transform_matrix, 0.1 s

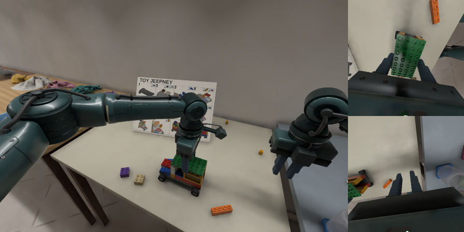R 342 -332 151, 0 0 -100, -49 -87 0, 21. L 435 -85 109, -1 -2 -100, -87 49 0, 63. Base. Camera 119 -7 492, 84 -7 -53, -8 -100 0
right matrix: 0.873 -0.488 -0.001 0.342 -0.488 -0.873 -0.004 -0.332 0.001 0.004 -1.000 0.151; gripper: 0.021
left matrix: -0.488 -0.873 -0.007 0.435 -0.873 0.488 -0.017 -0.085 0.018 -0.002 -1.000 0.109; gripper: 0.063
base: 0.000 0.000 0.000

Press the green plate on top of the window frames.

left matrix: -0.488 -0.873 -0.008 0.435 -0.873 0.488 -0.016 -0.085 0.018 -0.001 -1.000 0.103; gripper: 0.053
